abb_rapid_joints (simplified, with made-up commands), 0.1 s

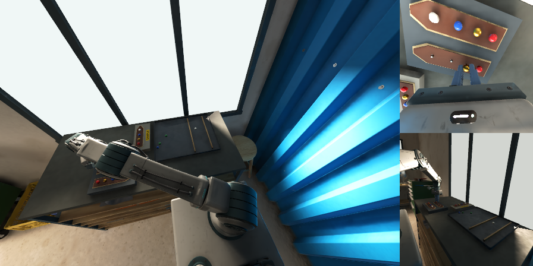R joints -62 71 -18 47 19 65 26, 463 572 64, 0 0 -100, -35 94 0, 14. Torso joints 543. Base. Camera -2 132 770, 62 -15 -77, -24 -97 0
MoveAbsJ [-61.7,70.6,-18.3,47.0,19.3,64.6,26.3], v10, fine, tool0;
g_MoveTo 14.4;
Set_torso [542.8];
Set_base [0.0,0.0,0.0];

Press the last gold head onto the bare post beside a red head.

MoveAbsJ [-61.7,71.0,-18.3,46.8,19.3,64.4,26.2], v20, fine, tool0;
g_MoveTo 0.4;
Set_base [0.1,0.0,0.0];
